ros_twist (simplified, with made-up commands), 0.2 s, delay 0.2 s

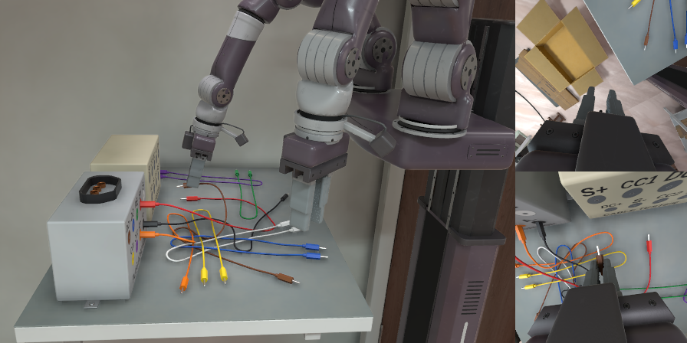R 503 -67 112, 24 0 -97, 3 -100 0, 12. L 325 397 238, 4 -4 -100, -71 -70 0, 25. Base. Camera 465 989 524, -10 -93 -34, -99 10 4

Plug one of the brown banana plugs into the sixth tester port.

right_twist: {linear: {x: 0.078, y: -0.041, z: -0.054}, angular: {x: 0.00, y: -0.15, z: -0.01}}
right_gripper: {position: 0.000}
left_twist: {linear: {x: 0.000, y: 0.000, z: 0.000}, angular: {x: 0.00, y: 0.00, z: 0.00}}
left_gripper: {position: 0.025}
cmd_vel: {linear: {x: 0.000, y: 0.000}, angular: {z: 0.00}}
